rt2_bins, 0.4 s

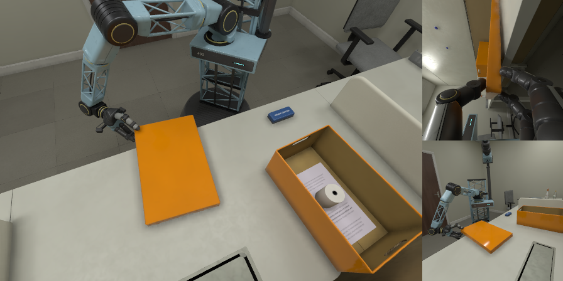R 644 -180 29, 13 99 -5, 0 -5 -100, 126, tips 0 -23 174, 30 23 175, 0 126 156, -30 24 176. Camera 1024 318 793, -51 -18 -84, -36 93 2

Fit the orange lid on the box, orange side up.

0 126 148 187 128 128 129 70 128 128 128 128 128 128 128 128 128 128 128 128
